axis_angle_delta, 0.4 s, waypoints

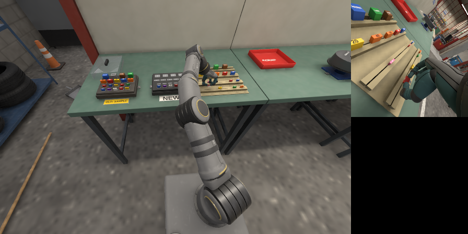R 592 -85 36, -2 0 -100, 0 -100 0, 8, tips 15 24 91, 15 51 92, 6 38 53. Base. Camera 16 152 505, 62 -5 -78, -8 -100 0

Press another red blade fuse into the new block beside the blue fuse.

position: 0.1 0.0 -0.1; rotation: 0.00 -1.00 0.01 20.0; gripper: 0.0; thumb: 0.1 0.8 -0.4; index: 0.2 -0.8 -0.4; middle: 0.0 0.0 0.0
base: 0.0 0.0 0.0
